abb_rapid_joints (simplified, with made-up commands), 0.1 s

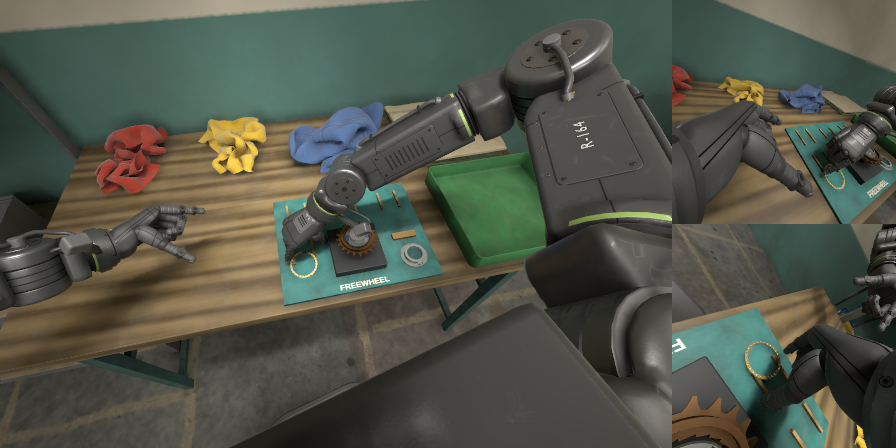R joints 101 40 -132 112 106 -21 -45, 430 -86 41, 14 -2 -99, -8 100 -3, 44, tips 13 1 105, 13 79 107, 6 37 62, -8 34 55, -18 33 50. L joints 100 58 -127 113 14 9 133, 471 89 151, -24 -81 -54, -96 29 -1, 61, tips 13 11 103, 13 -89 104, 5 -37 63, -8 -33 56, -18 -33 50. Torso joints 707. Base. Head -23 54. Camera 121 -29 567, 53 -23 -81, -39 -92 0
T_ROB_R: MoveAbsJ [100.5,39.9,-131.9,111.8,106.0,-20.6,-44.6], v10, fine, tool0;
T_ROB_R: g_MoveTo 44.0;
T_ROB_R: Set_thumb [12.7,1.2,104.9];
T_ROB_R: Set_index [12.6,79.1,106.7];
T_ROB_R: Set_middle [5.5,36.7,61.9];
T_ROB_R: Set_ring [-7.9,33.7,55.1];
T_ROB_R: Set_little [-18.1,33.2,50.1];
T_ROB_L: MoveAbsJ [99.6,58.0,-127.3,113.4,13.9,8.8,133.1], v10, fine, tool0;
T_ROB_L: g_MoveTo 60.8;
T_ROB_L: Set_thumb [12.7,10.6,103.2];
T_ROB_L: Set_index [12.8,-88.8,103.9];
T_ROB_L: Set_middle [4.9,-36.9,62.7];
T_ROB_L: Set_ring [-8.3,-33.4,55.7];
T_ROB_L: Set_little [-18.2,-32.5,50.4];
Set_torso [706.7];
Set_base [0.0,0.0,0.0];
Set_head [-22.9,54.4];

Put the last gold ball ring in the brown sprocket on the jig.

T_ROB_R: MoveAbsJ [100.7,41.8,-132.5,119.0,68.1,-18.2,1.0], v300, fine, tool0;
T_ROB_R: g_MoveTo 44.9;
T_ROB_R: Set_thumb [12.7,-0.4,104.6];
T_ROB_R: Set_index [12.6,80.6,106.5];
T_ROB_R: Set_middle [5.5,36.6,62.9];
T_ROB_R: Set_ring [-8.9,33.7,55.2];
T_ROB_R: Set_little [-17.1,33.1,50.1];
T_ROB_L: MoveAbsJ [99.2,58.0,-127.1,113.3,13.9,8.7,132.9], v20, fine, tool0;
T_ROB_L: g_MoveTo 61.1;
T_ROB_L: Set_thumb [12.6,10.3,103.3];
T_ROB_L: Set_index [12.8,-88.9,104.2];
T_ROB_L: Set_middle [4.9,-36.9,62.6];
T_ROB_L: Set_ring [-8.5,-33.4,55.6];
T_ROB_L: Set_little [-18.0,-32.5,50.4];
Set_torso [707.7];
Set_base [-0.1,0.0,0.0];
